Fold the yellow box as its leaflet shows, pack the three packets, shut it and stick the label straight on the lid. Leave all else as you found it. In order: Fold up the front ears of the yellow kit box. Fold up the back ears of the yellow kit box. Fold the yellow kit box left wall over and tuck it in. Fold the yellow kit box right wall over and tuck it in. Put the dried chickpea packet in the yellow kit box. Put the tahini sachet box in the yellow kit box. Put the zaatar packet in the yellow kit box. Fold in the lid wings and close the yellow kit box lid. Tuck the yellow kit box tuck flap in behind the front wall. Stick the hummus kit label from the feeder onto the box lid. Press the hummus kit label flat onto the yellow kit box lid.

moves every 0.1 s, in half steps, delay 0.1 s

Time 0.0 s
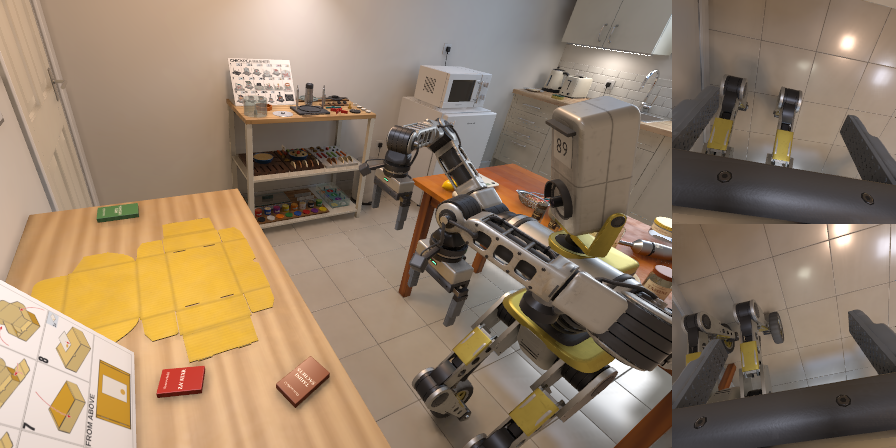C532 R547620458500600500457500590110e587577517 L562628386500600500457500590110e611584334

hold
R500498500 L500498500
R500490500e500490500 L500490500e500490500
R500480500e500480500 L500480500e500480500
R500472500e500470500 L500472500e500470500
R500464500e500464500 L500464500e500464500
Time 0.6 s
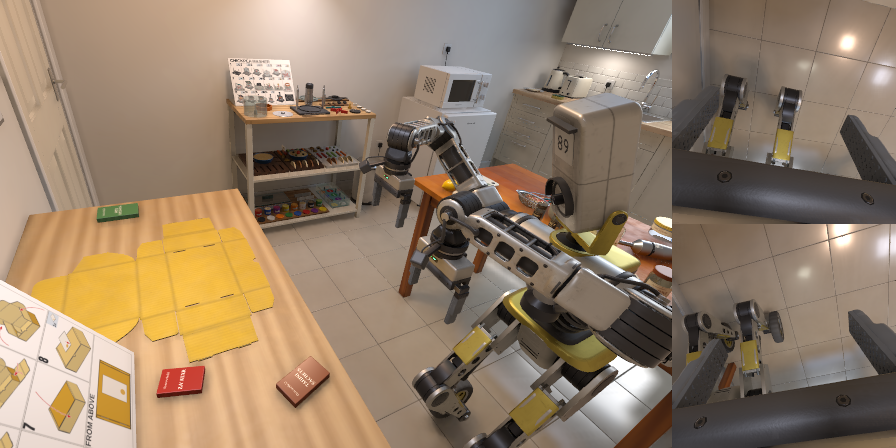C532 R547618458500600500457500590110e587575517 L562626386500600500457500590110e611582334

R500456500e500458500 L500456500e500460500
R500448500e501454497 L500448500e501456502
R500450500e501456497 L500452500e501456502
R500458500e500460500 L500458500e501458502
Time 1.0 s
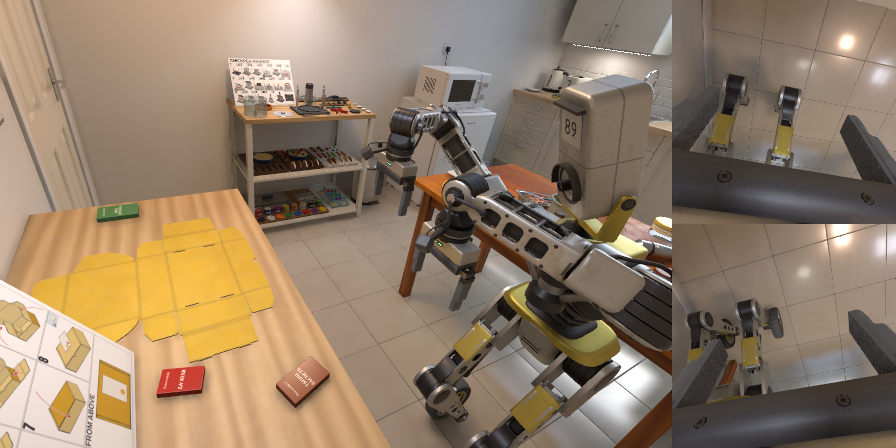C532 R547608458500600500457500590110e588566516 L562616386500600500457500590110e611573334

R500462500e500460500 L500462500e500460500
R500464500e500460500 L500464500e500462500
R500462500e500462500 L500462500e500462500
R500462500e500462500 L500462500e500462500
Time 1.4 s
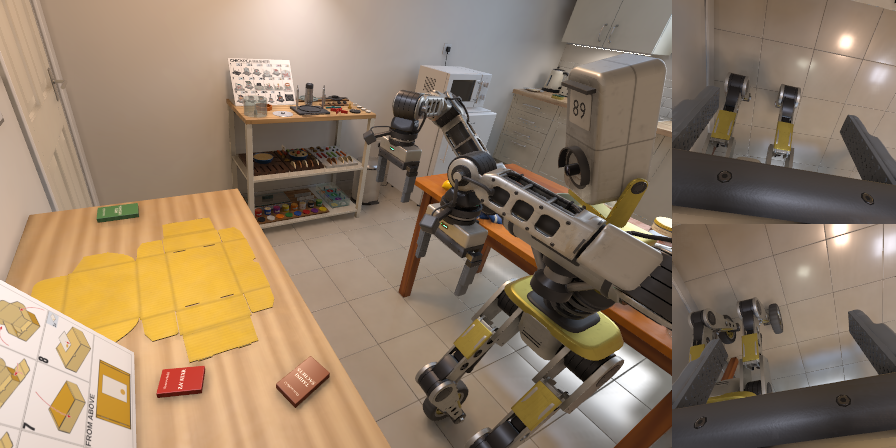C532 R547599458500600500457500590110e588557516 L562607386500600500457500590110e611564334

R500464500e500462500 L500462500e500462500
R500464500e498462501 L500464500e500462500
R500460500e500460500 L500462500e500460500
R500460500e500460500 L500462500e500462500
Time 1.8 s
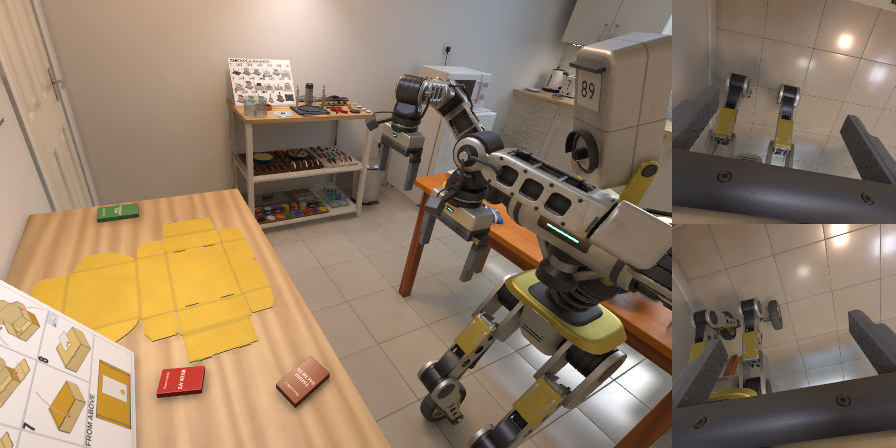C532 R547590458500600500457500590110e588548516 L562598386500600500457500590110e611555334

R500460500e500462500 L500460500e500462500
R500462500e500462500 L500462500e500462500
R500462500e500462500 L500460500e500460500
R500460500e500460500 L500460500e500460500
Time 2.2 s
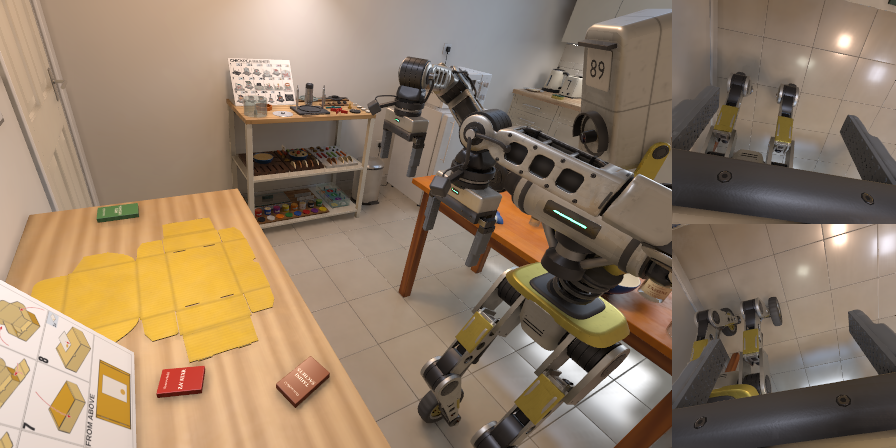C532 R547582458500600500457500590110e588540516 L562590386500600500457500590110e611547334

R500460500e500460500 L500460500e500460500
R500462500e500462500 L500462500e500462500
R500466500e500464500 L500466500e500464500
R500466500e500464500 L500464500e500464500
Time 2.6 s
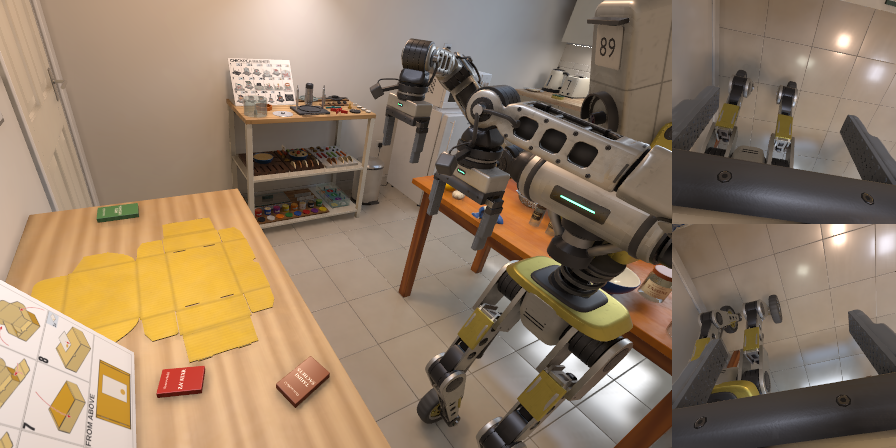C532 R547573458500600500457500590110e588531516 L562581386500600500457500590110e611538334

R500462500e500462500 L500462500e500462500
R500462500e500462500 L500462500e500462500
R500464500e498464501 L500466500e499464498
R500470500e497466503 L500472500e498466496
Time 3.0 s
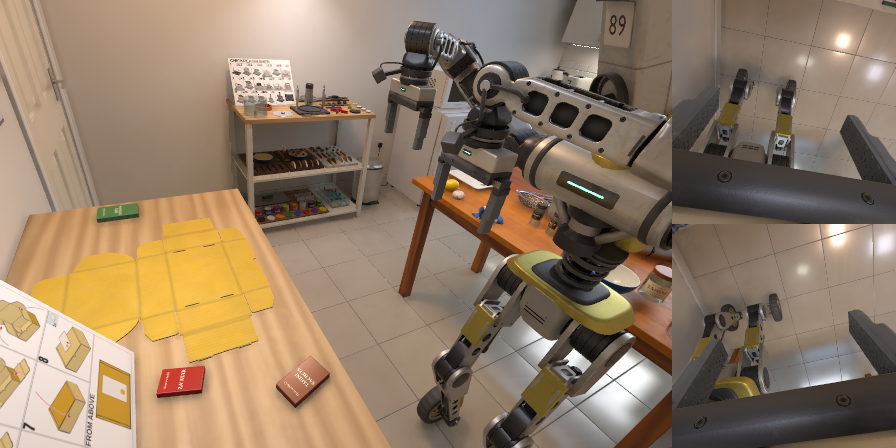C532 R547565458500600500457500590110e588523516 L562573386500600500457500590110e611530334

R500480500e499472503 L500480500e498472496
R500490500 L500490500e499486498
L500496500
hold
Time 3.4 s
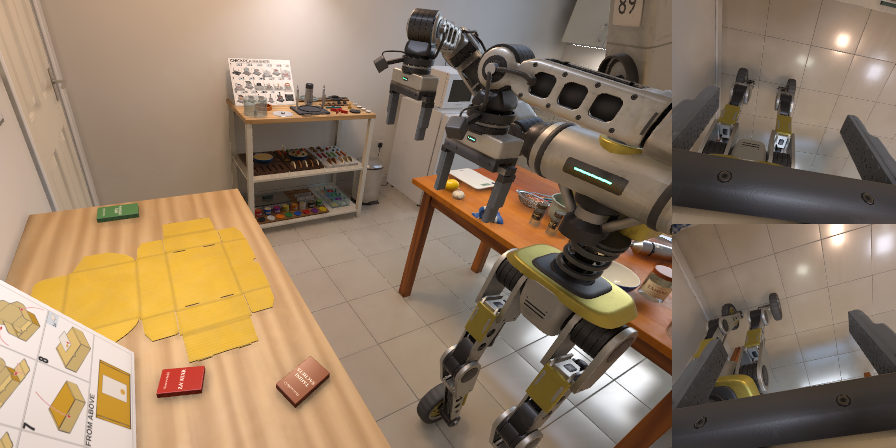C532 R547560458500600500457500590110e587517517 L562568386500600500457500590110e611524334

hold
hold
hold
B501500498
B502500494
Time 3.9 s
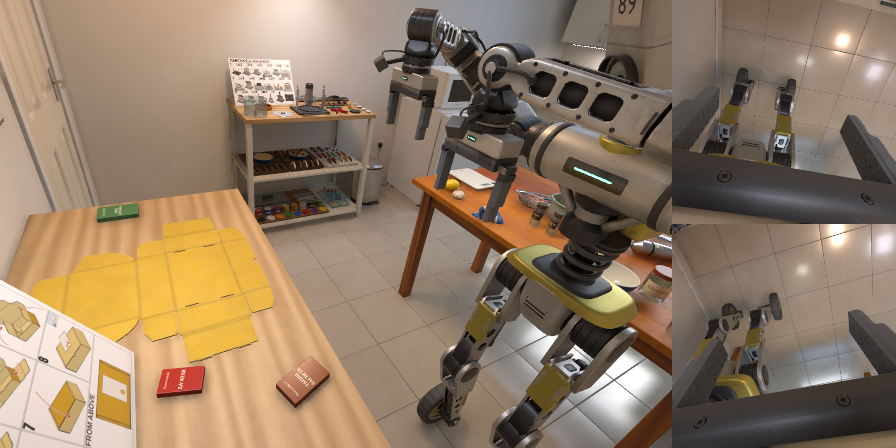C532 R547560458500600500457500590110e587517517 L562568386500600500457500590110e611524334

B505500488
B508500480
B510500473
L498500501 B512500467
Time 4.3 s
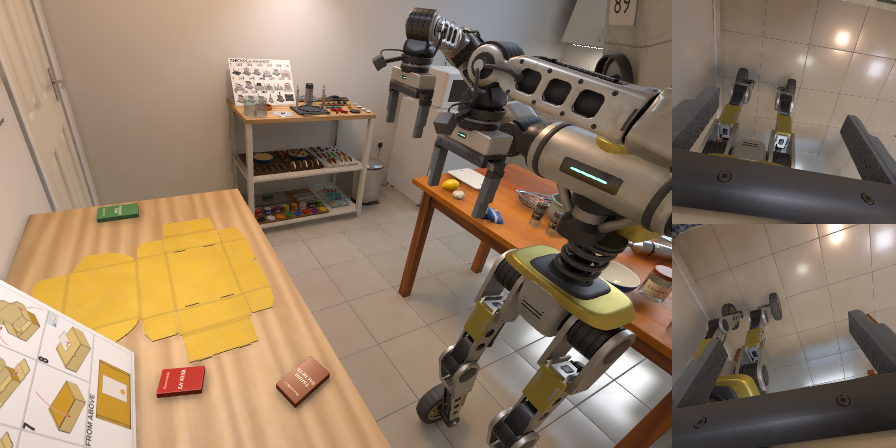C532 R547560462500600500461500592110e589517518 L559568389500600500461500592110e606524334

R501500502 B515499461
B518499455
B520499450
L498500501 B521499445
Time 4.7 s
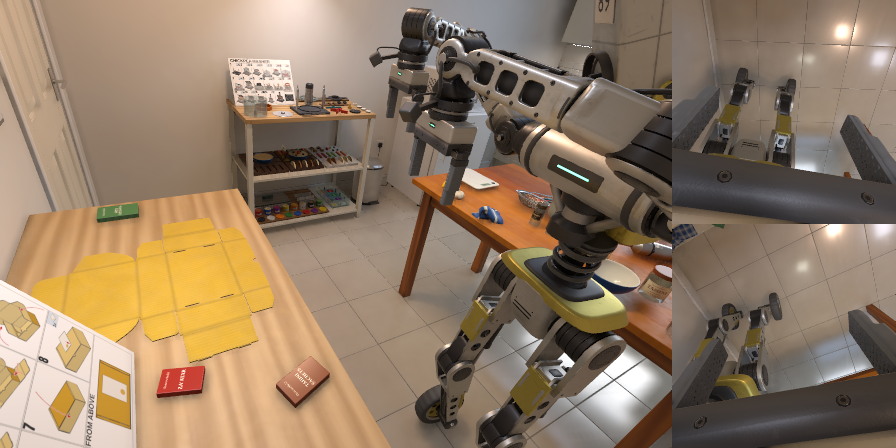C532 R546560474500600500473500596110e595517524 L549568400500600500473500596110e590524339

B523499440
R501500502 L501500502 B525499435
B526498431
B528498428
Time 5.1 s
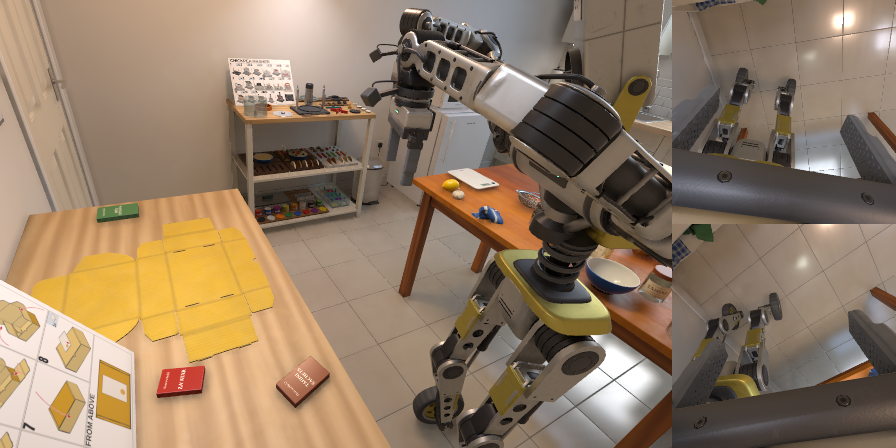C532 R549560490500600500492500600110e606517530 L537568417500600500492500600110e567524349

B529498425
B530498422
B530497420
R501500502 L501500502 B531497419
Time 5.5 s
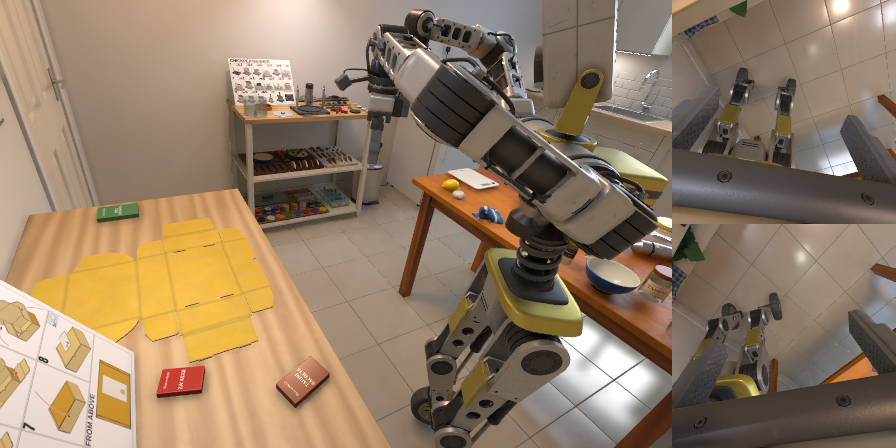C532 R556560509500600500516500599110e620517534 L527568441500600500516500599110e541524368

B532498418
B532498417
B531498417
B531497419
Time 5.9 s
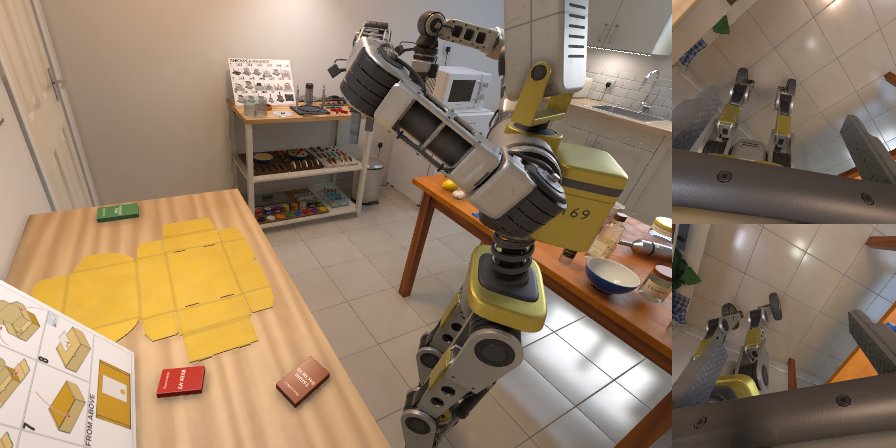C532 R568560528500600500540500591110e637517536 L523568469500600500540500591110e518524395

B531497420
B530498422
B529498424
B528498427
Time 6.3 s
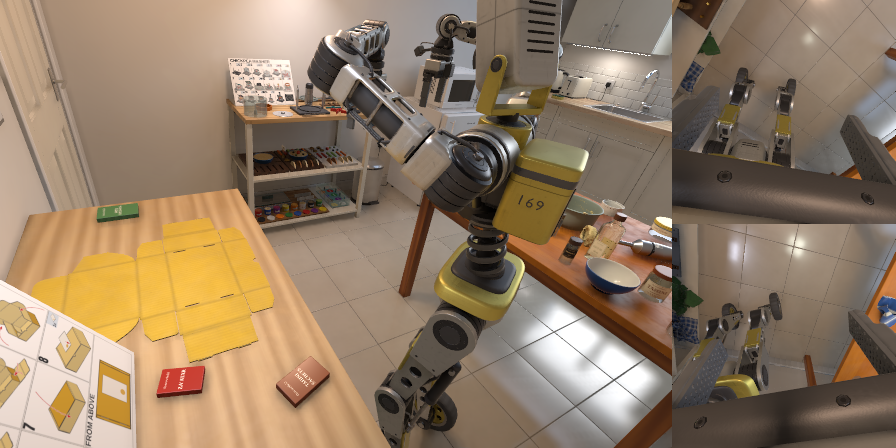C532 R587560544500600500564500577110e657517531 L527568499500600500564500577110e500524433

B527498430
B525499434
B523499439
B521499444
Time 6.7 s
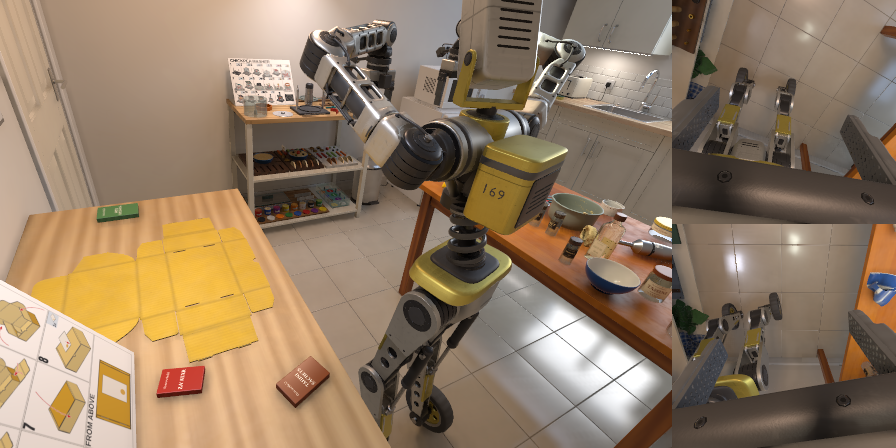C532 R601560551500600500577500564110e666517527 L534568519500600500577500564110e496524455

B520499448
B518499454
B516499460
B513500466
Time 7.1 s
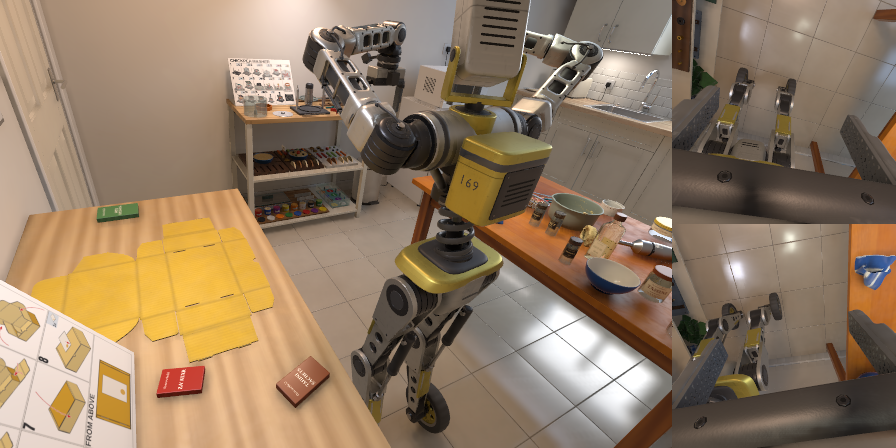C532 R614560555500600500586500551110e675517521 L543568533500600500586500551110e496524478

R497500499 L499498498 B510500472
B508500479
B506500485
L498500501 B503500492
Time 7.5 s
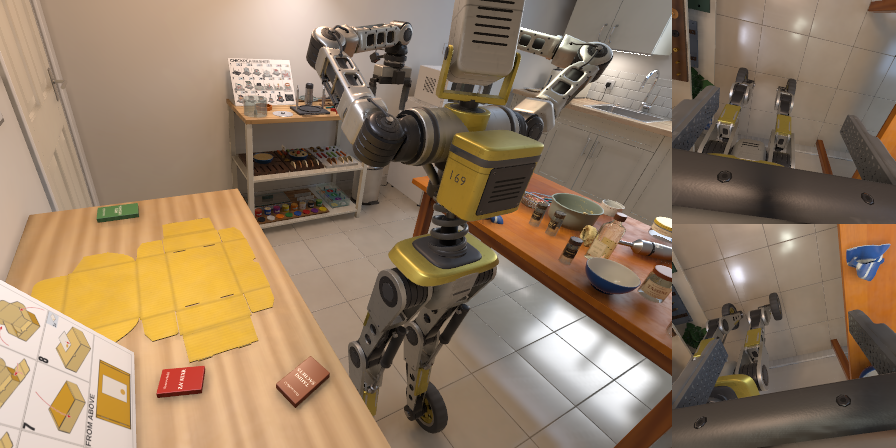C532 R620560556500600500590500544110e679517517 L548568540500600500590500544110e497524490

B503500500
L499500498 B508500511
B517500523
R495500504 B526501535
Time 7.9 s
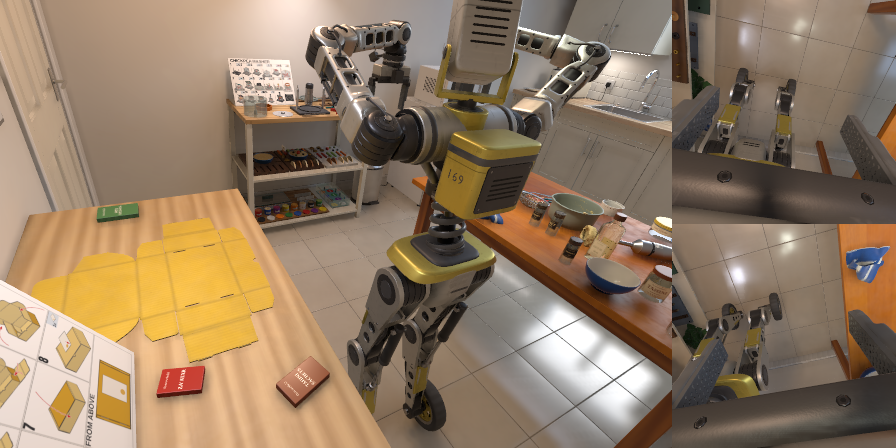C532 R618560559500600500589500546110e678517519 L546568541500600500589500546110e496524492

L495502504 B535502546
B543502556
R496500502 B548502563
R497502503 L498502501 B552503569
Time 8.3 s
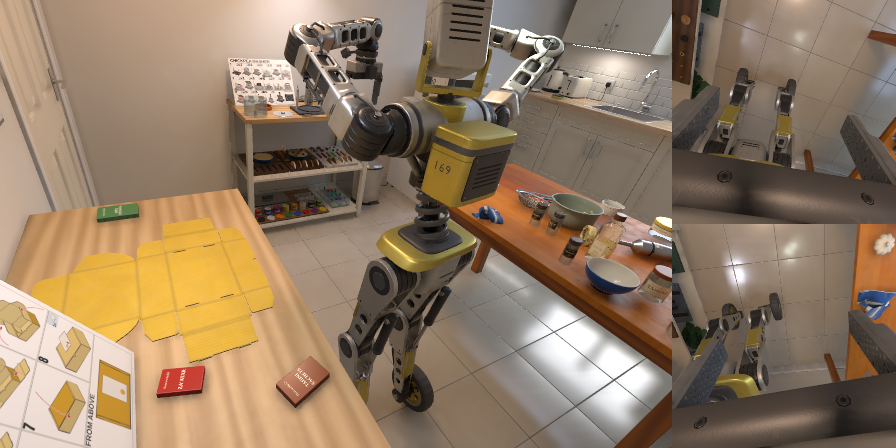C532 R592560577500600500581500559110e660517544 L523568549500600500581500559110e483524492

B555504573
R497500499 B556504575
L497500499 B555504574
B553504570
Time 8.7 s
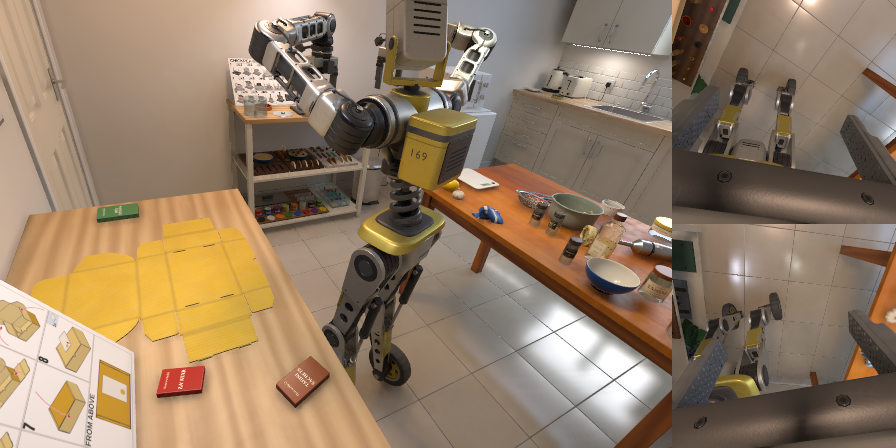C532 R543560598500600500564500577110e613516586 L484568554500600500564500577110e457524487

B549503565
B543502558
B536502549
B529502539
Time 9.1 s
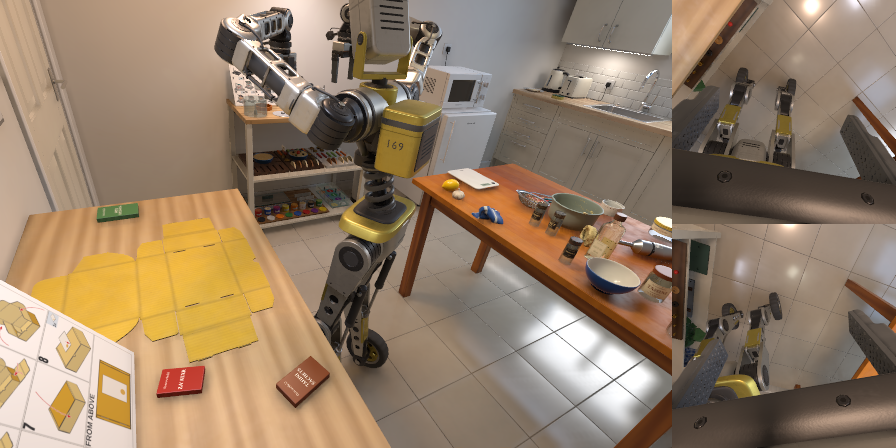C532 R509560605500600500550500587110e584516603 L458568551500600500550500587110e445524482

R504498498 B521501528
L503498501 B511500515
R507500501 B503500506
L507498501 B499500508
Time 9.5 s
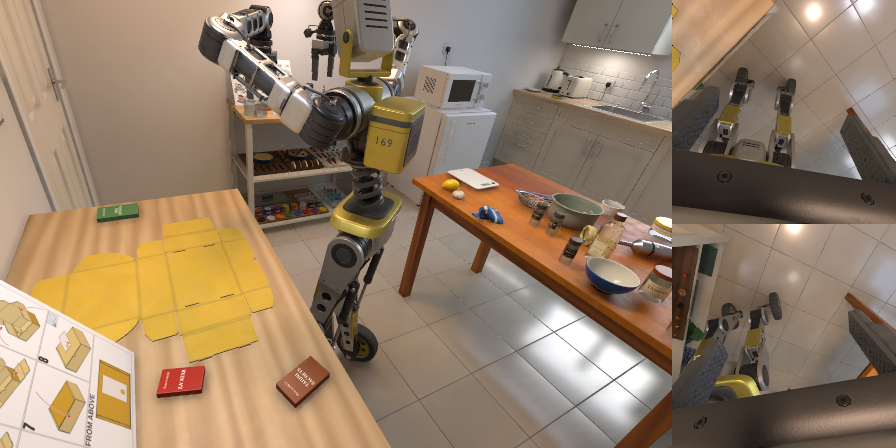C532 R494560606500600500544500590110e565516611 L447568549501600500543500590110e437524478

B499499517
B500499528
R496500500 L496502500 B501500538
B501500547
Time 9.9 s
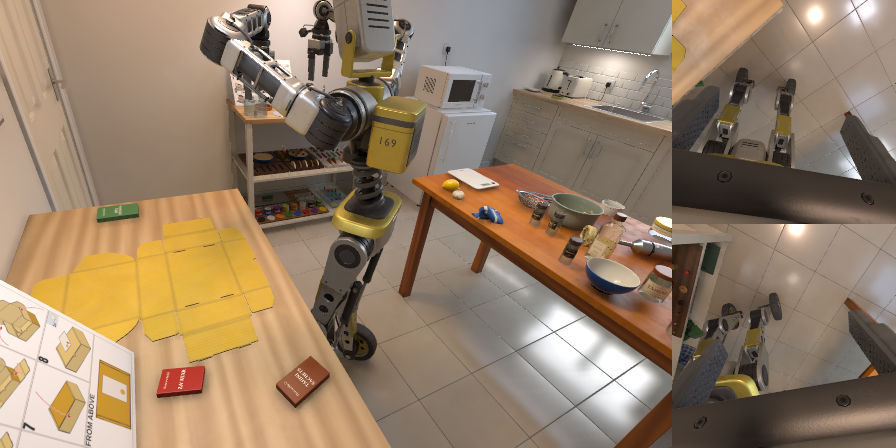C532 R488560603500600500538500593110e560517612 L445568543500600500538500593110e439524473

R498498496 L498500496 B500500554
R499500498 B500500561
B500500567
B500500572
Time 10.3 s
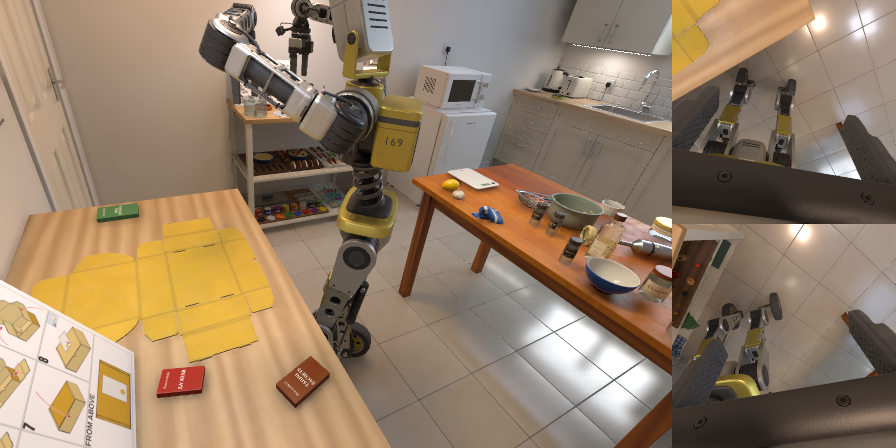C532 R470560593500600500521500598110e541517615 L438568526500600500521500598110e443524458

R497500499 B500500575
B500500577
B500500578
B500500578
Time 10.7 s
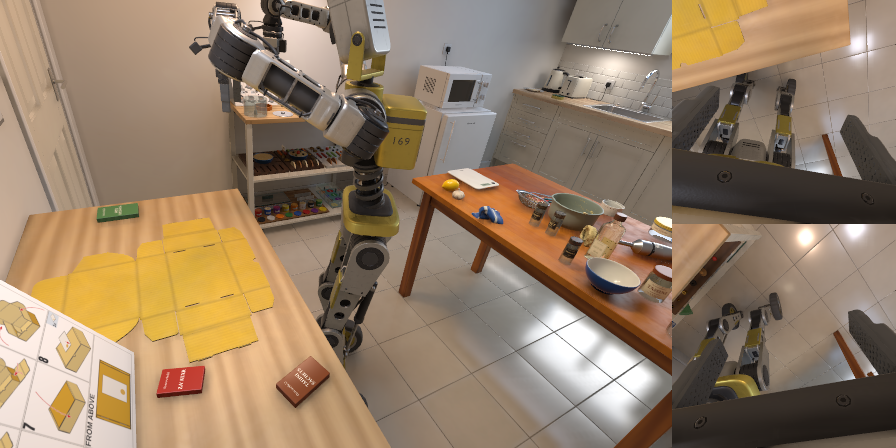C532 R448560575500600500498500600110e513516613 L433568503500600500498500600110e455524438

B500500576
L502500499 B500500573
B500500569
B500500564
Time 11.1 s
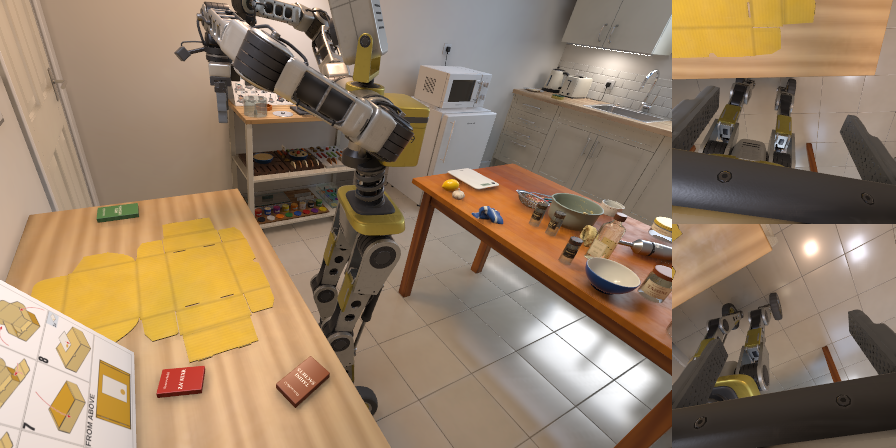C532 R432560553500600500474500597110e486516605 L434568479500600500474500597110e471524421

R501500502 B500500557
B500500549
B500500541
R501500502 L499500503 B500500533
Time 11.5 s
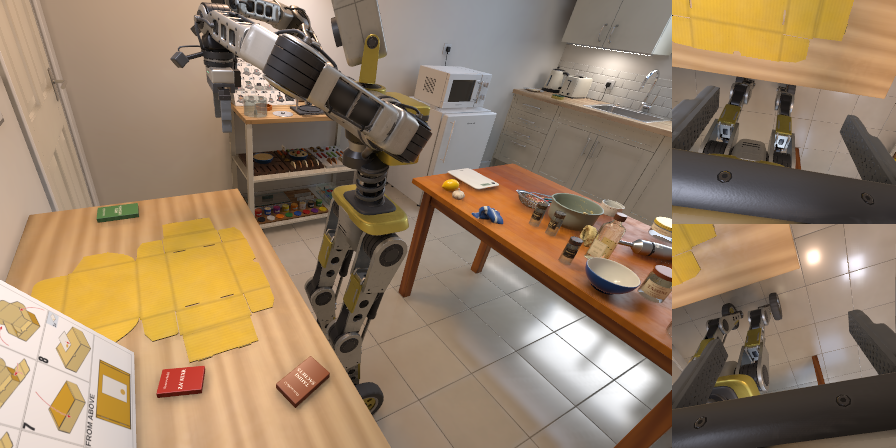C532 R424560536500600500459500591110e467516594 L439568463500600500459500591110e485524411

B500500523
R501500502 B500500513
hold
R501500502
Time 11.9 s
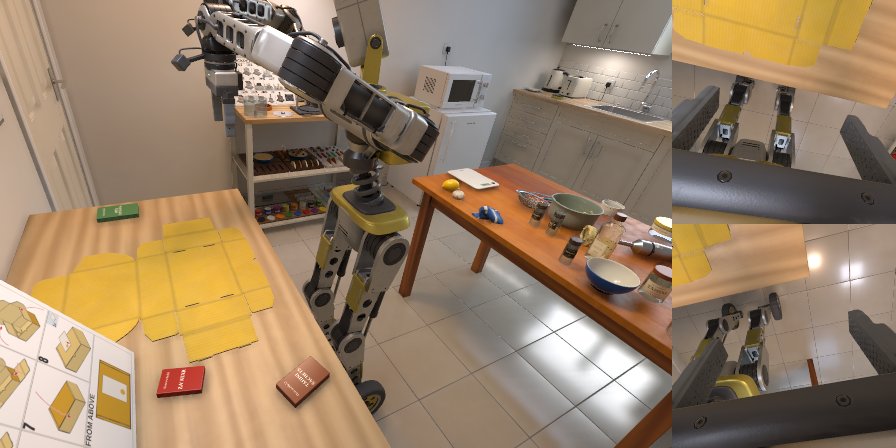C532 R422560529500600500453500588110e460517589 L441568457500600500453500588110e492524407

hold
hold
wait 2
L500504494
L498514479503502501500
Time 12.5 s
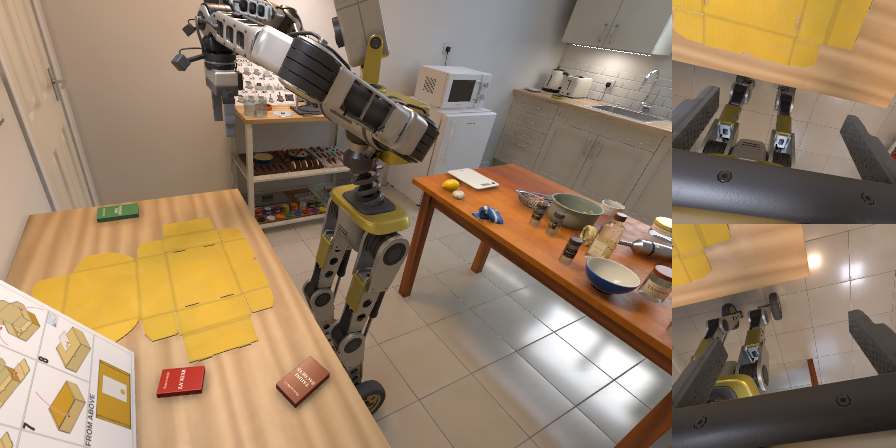C532 R422560529500600500453500588110e460517590 L441568457500600500453500588110e492524407

L499524461506502500500e508530462
L502536447509502501500e512546447
L503548434510502502500e521556437
L509558423510502502500e530566431
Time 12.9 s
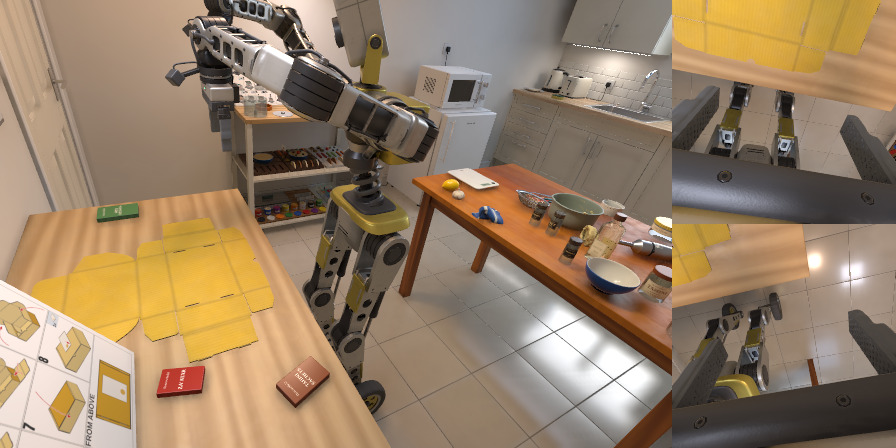C532 R422560529500600500453500588110e460517590 L441574448499600505455495589110e494530400

L516570413507500501500e541574428
L524580407505500502500e551578431
L535584407505500502500e564580434
L546586407503498503500e577576440
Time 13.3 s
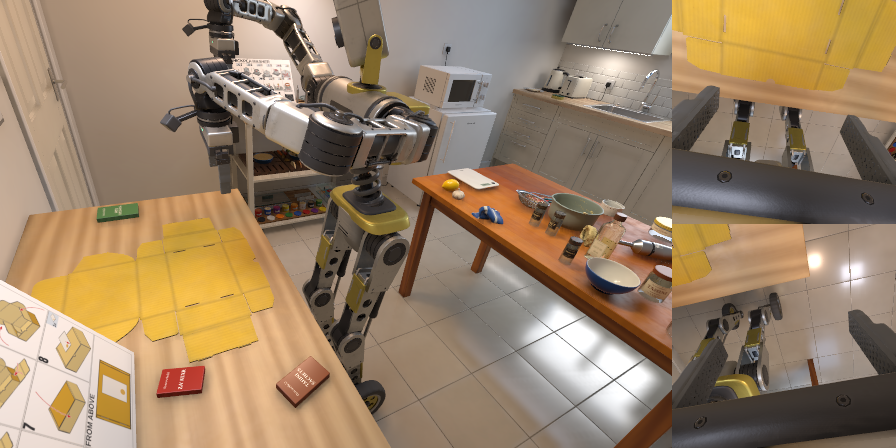C532 R422560529500600500453500588110e460517590 L445591428498599511455489589110e503546384

Re500500500 L553584410499498503500e583570450
L557578420496498502500e581560461
L561570429496498500500e579548471
L560560440493498499500e573534478
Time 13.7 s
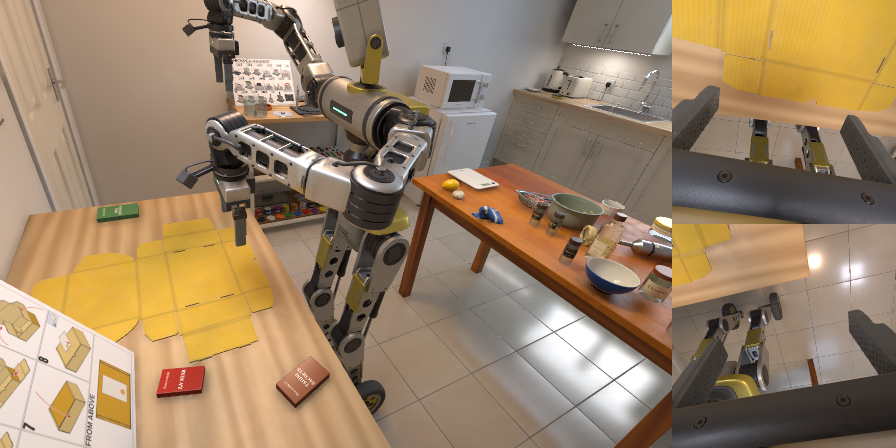C532 R422560529500600500453500588110e460517590 L457609409496599510454489588110e521562372

L553548452493500499500e562528487
L542534465495500498500e547522493
L529522477
L514512487497500499500
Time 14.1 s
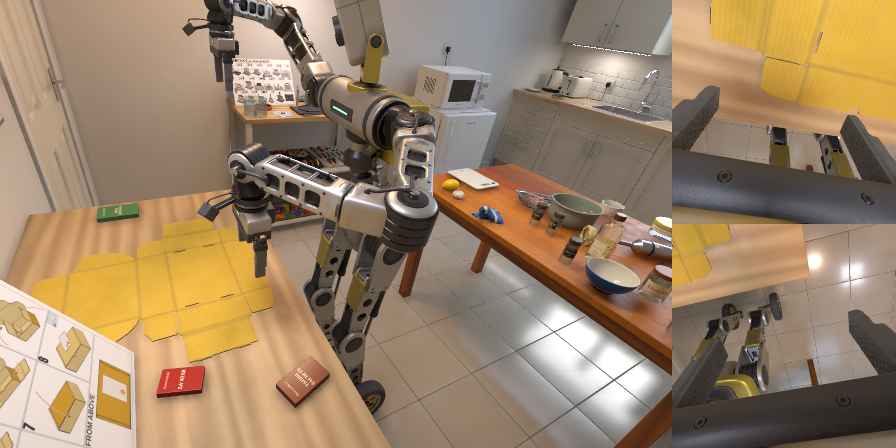C532 R422560529500600500453500588110e460516590 L467618400497600506453493588110e535568369

hold
hold
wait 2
R501502497497502499500
R503504492492508497500
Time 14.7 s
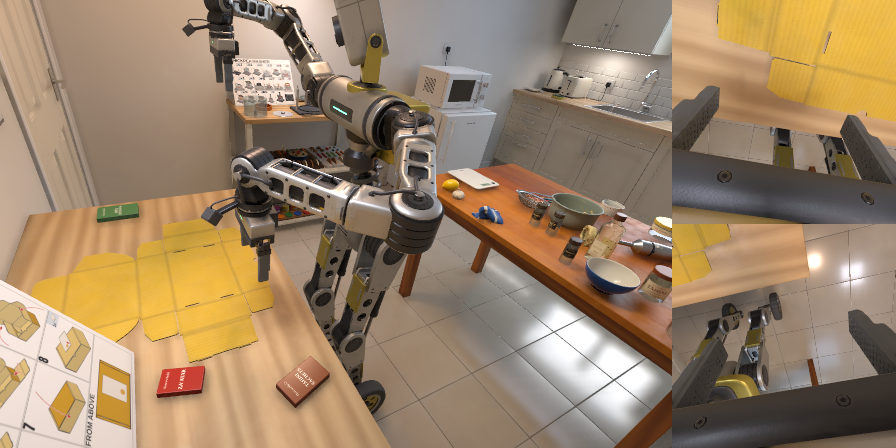C532 R422560529500600500453500588110e460516590 L469619399497600505453494588110e537569369

R507508486484514494500e506510508
R509508481478520490500e510512513
R511508474472526486500e507518517
R511506465466534482500e507522521
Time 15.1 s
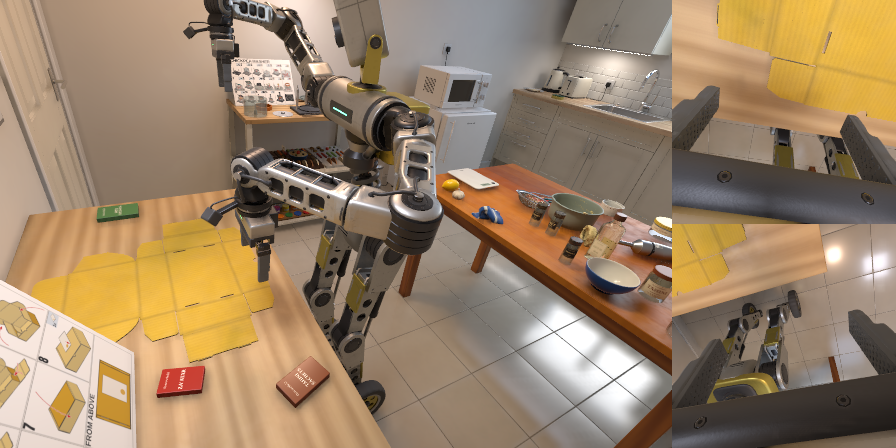C532 R424561526504599489463512592110e461518591 L468619399497600505453494588110e537569368

R514504457462540477500e507526523
R514498451457546470500e508532525
R512490445453550461500e506538526
R508478440449554452500e506540526
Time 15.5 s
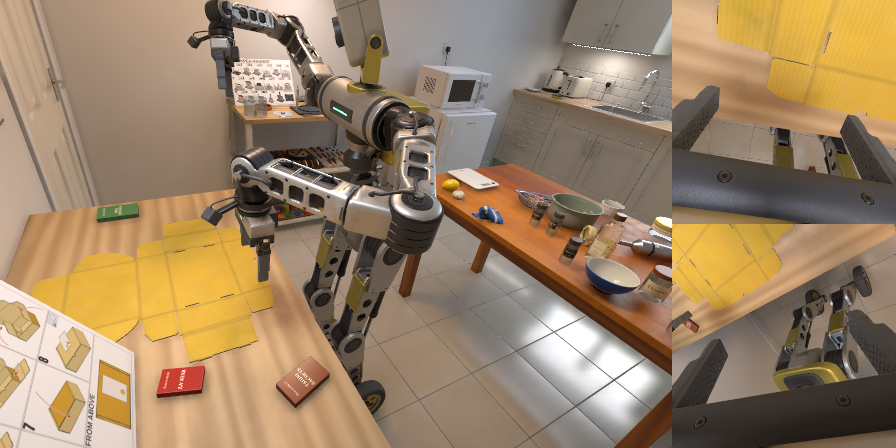C532 R427562517513590458496543590110e463524596 L468619399497600505453494588110e537569368

R500466439446558443500e505548526
R493454442444560433500e501554523
R482446447444560419500e500556522
R467442453443558407500e494562516
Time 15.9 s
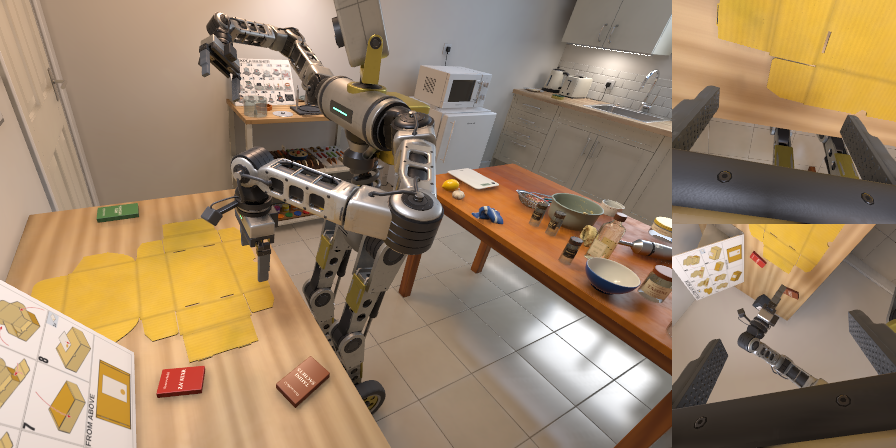C532 R427555504518557420554562556110e464534602 L468619399497600505453494588110e537569368

R453442461443554396500e489564511
R441450468445548384500e484564504
R429466476447542375500e480564500
R423488476450534365500e477562492
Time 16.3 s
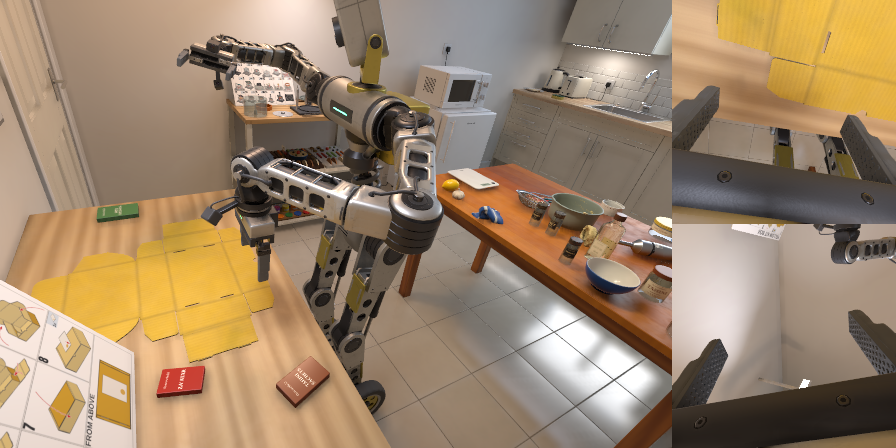C532 R417542495504506400599509505110e461548604 L468619399497600505453494588110e537569368

R422514474453528357500e470560485
R428548467460520352500e465558480
R442576455465514350500e460548471
R466602440474512350500e457542464
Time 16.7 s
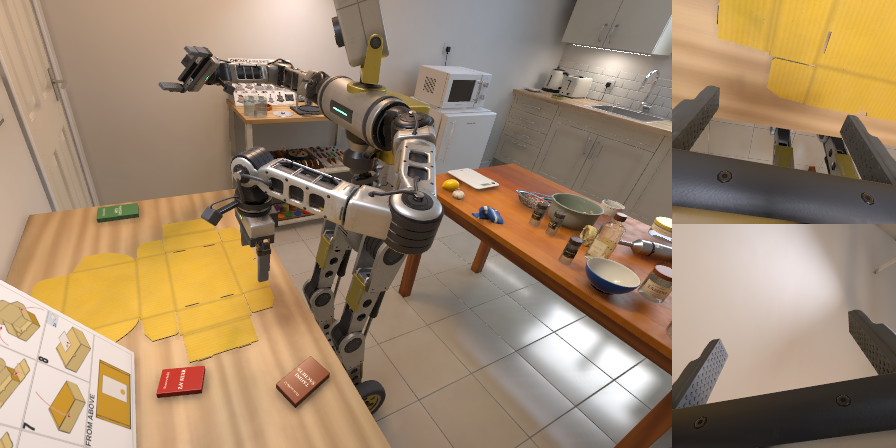C532 R401545489472483405553416500110e455561601 L468619399497600505453494588110e537569369

R491626432484510353500
R510634435492512358500e457534455
R522632443501516369500e456520453
R523622458510522383500e459518450
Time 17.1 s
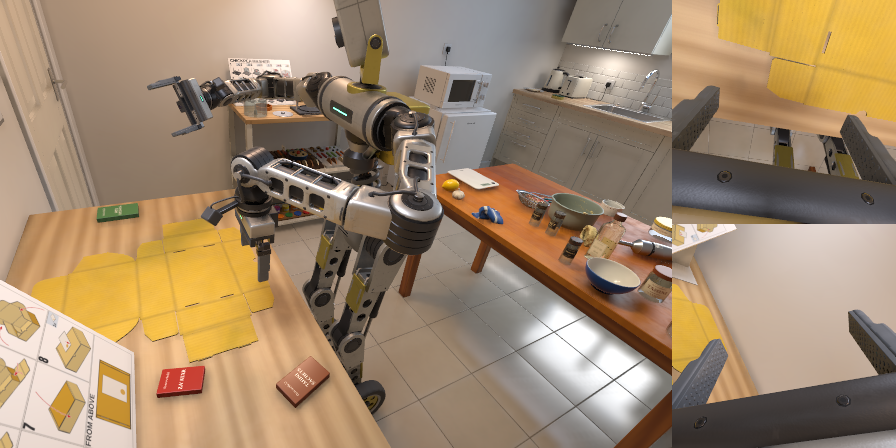C532 R397571475458511410447416514110e446570592 L468619399497600505453494588110e537569368

R520610470517530395500e461516449
R524600479521534406500e462510446
R530588488524536418500e466504449
R537578495527536426500e469504446
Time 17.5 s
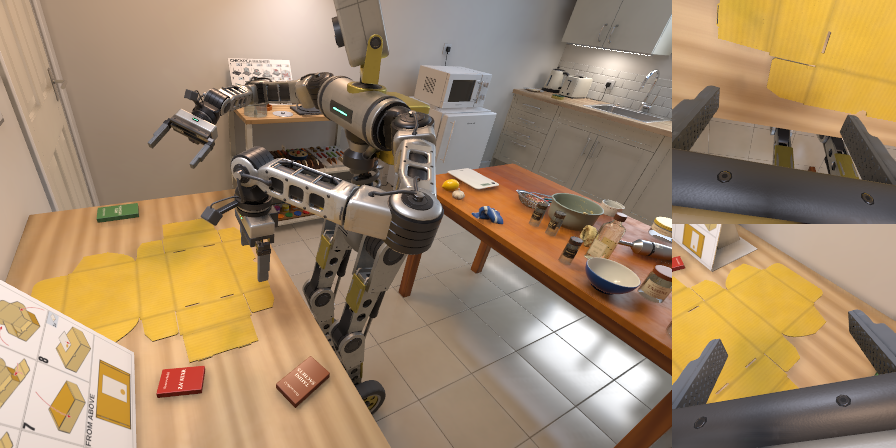C532 R403596467466552422406479526110e437574581 L468619399497600505453494588110e537569369

R540568503531536435500e472502449
R544558507534536442500e474500448
R545546514536536450500e477496451
R543536519536534461500e481494454
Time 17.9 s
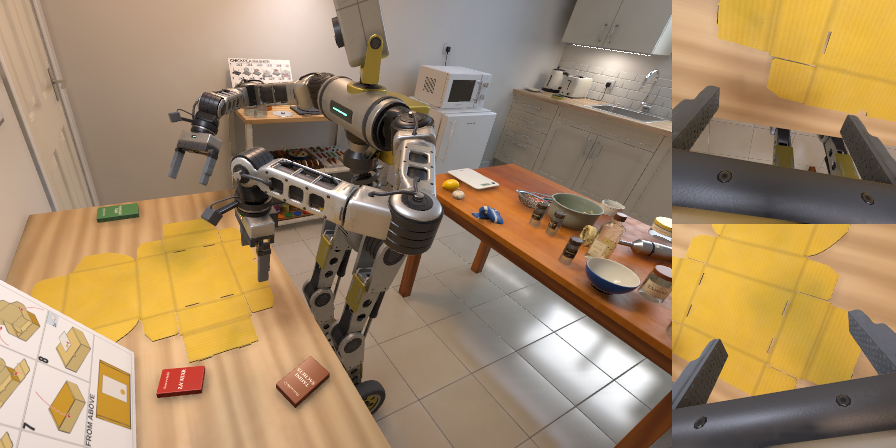C532 R412611467482581444416517552110e430574569 L468619399497600505453494588110e537569369

R541528520534530468500e484494457
R537522521532528473500e486492462
R531514522531524481500
R526508521529520486500
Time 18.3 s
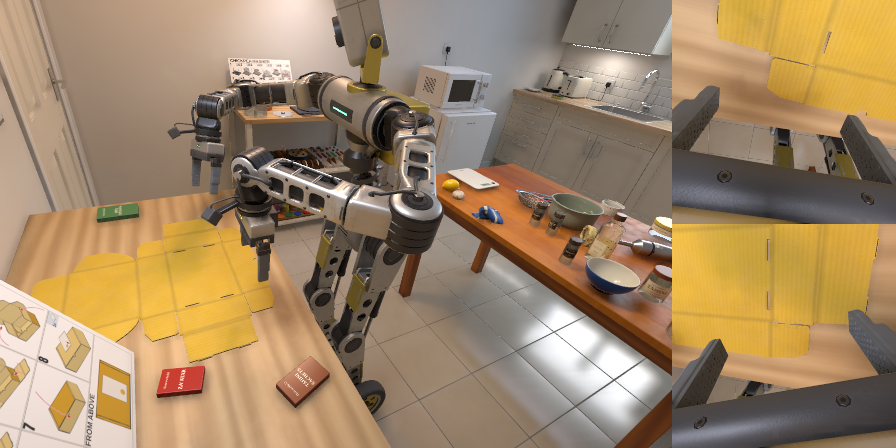C532 R421618471495595470437520575110e427573560 L468619399497600505453494588110e537569369

R521504519525518487500
R518502516520516491500
R514500512516510496500
R508500510510506498500
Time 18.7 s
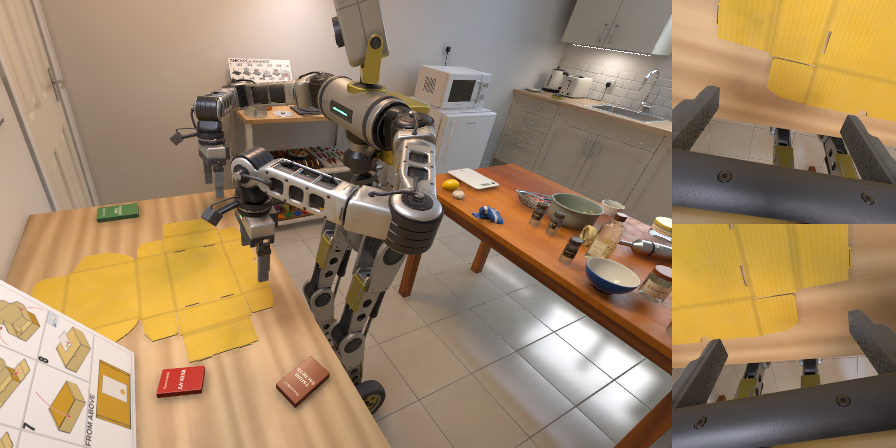C532 R426619476502599489450510586110e425571553 L468619399497600505453494588110e537569368

R504500505506504498500
hold
hold
hold
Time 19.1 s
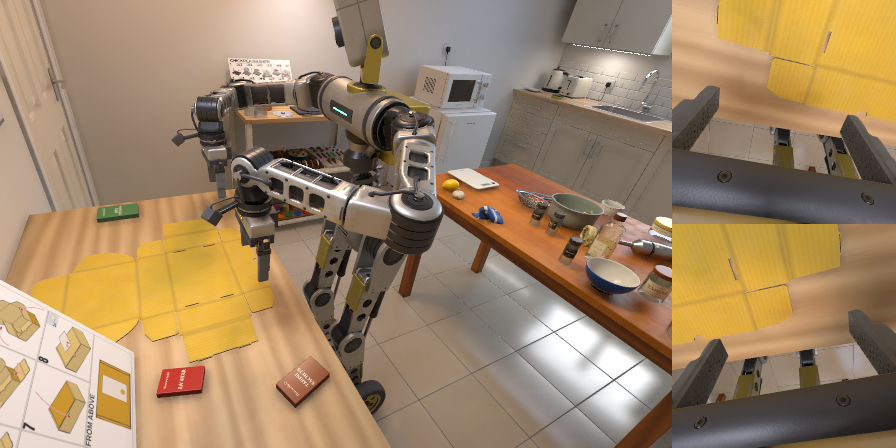C532 R427619477503600494453506588110e424571552 L468619399497600505453494588110e537569368

R506524498500500500460 L503526503500500500460
R511552495500500500460 L504554505500500500460
R515576494500500500460 L507576506500500500460
R516586491500502500476e507534491 L508586508500500500480
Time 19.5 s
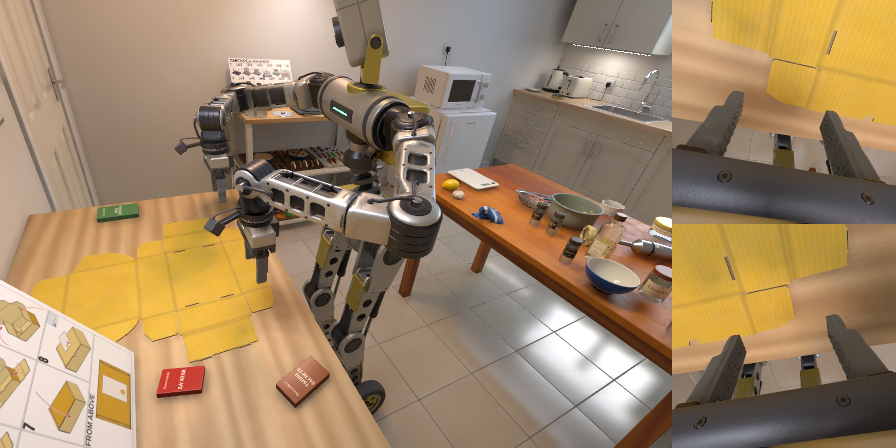C532 R429627476503600495453506588070e425574551 L469627399497600505453494588070e537571369

R518588490 L508588510
R517580493 L506580508e499524507
R511564495 L504564505
R507550495 L502548504
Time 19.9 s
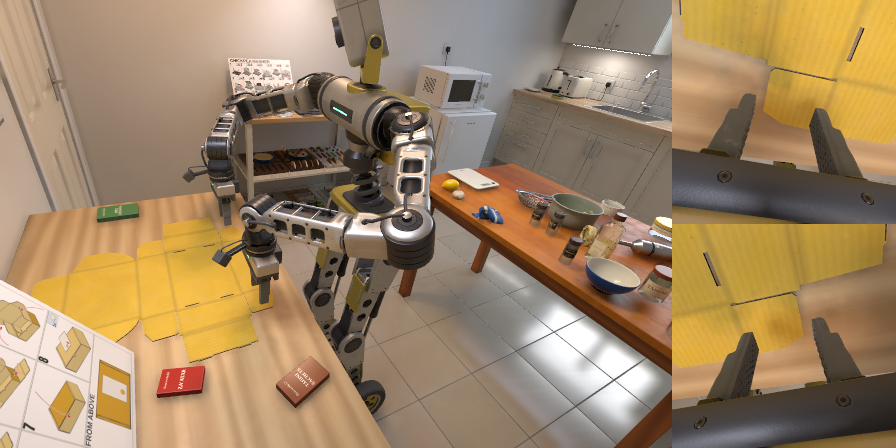C532 R432645475503600495454506589050e427582549 L471646401497600505453494588050e538578370

R504540494 L500538504
R504530494 L496530506
R506516489 L494518511
R507506486 L491506515
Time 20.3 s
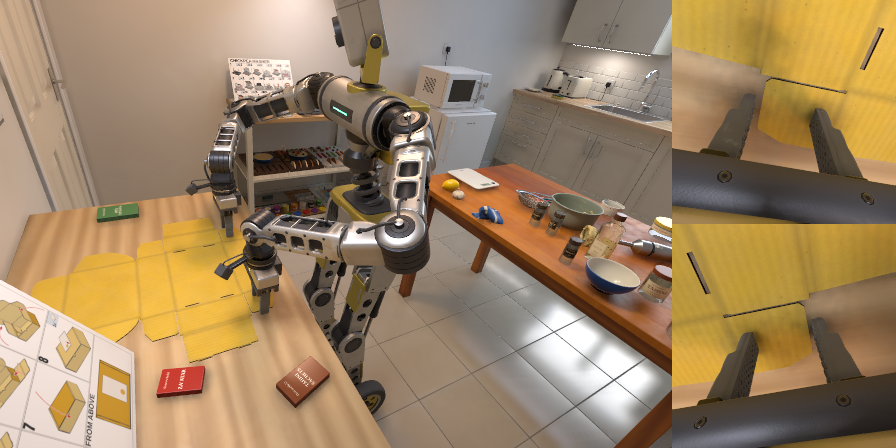C532 R433653473503600495454506589050e428586548 L470654402497600505453494588050e537582372

R505500491
R503500492 L495500509503502501500
hold
hold
R503492492 L495494509
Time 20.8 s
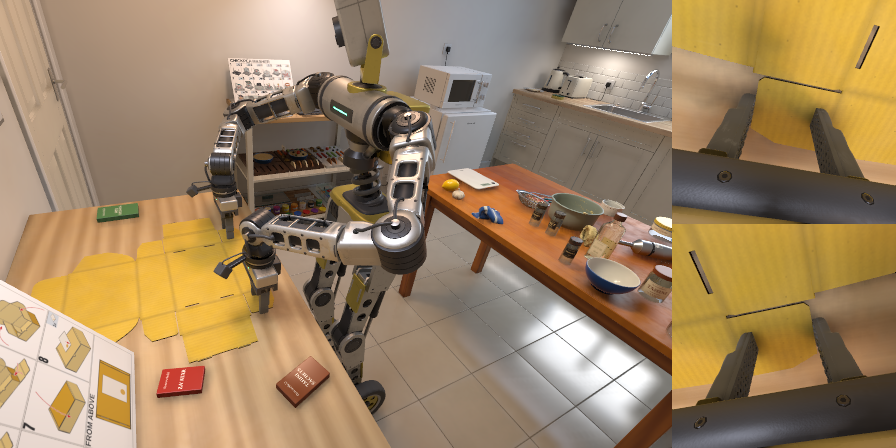C532 R434654472502600496454505589051e428587546 L470654403498600504453495588051e535582372

R503486492 L495486509
R505480491 L495478509
R507476491 L496476510
R508474488 L494476511
